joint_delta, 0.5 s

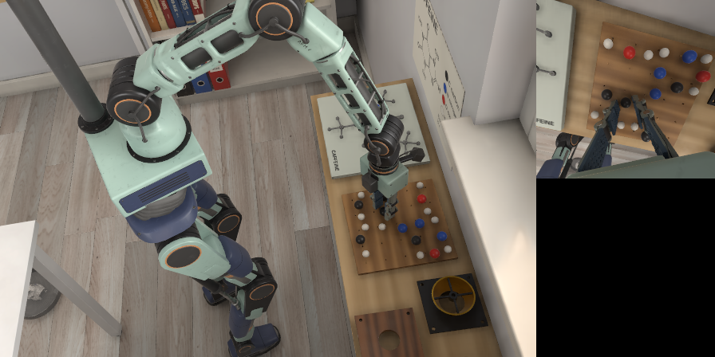R joints 27 56 -11 100 22 27 -61, 432 -288 41, 0 0 -100, 14 -99 0, 30. Torso joints 420. Base. Camera 30 -906 1260, 13 57 -81, 88 -44 -16

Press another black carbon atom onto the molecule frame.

R502504502499501496499500 B500500500
